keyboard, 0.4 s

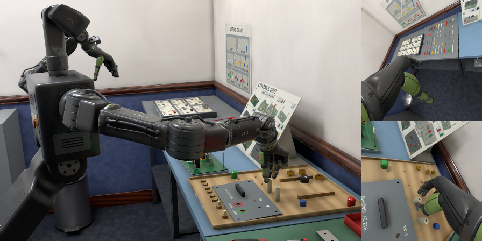R 260 518 1246, -2 100 -2, 56 3 82, 27, tips 15 26 124, 24 68 126, 7 68 125, -10 41 66, -22 40 60. L -350 258 1868, 0 100 0, -70 -1 -71, 96, tips 15 12 123, 21 -106 124, 4 -106 125, -13 -107 122, -28 -104 102. Base. Camera 579, -1 25 97, 100 5 0

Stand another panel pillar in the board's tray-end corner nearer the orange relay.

R> f11
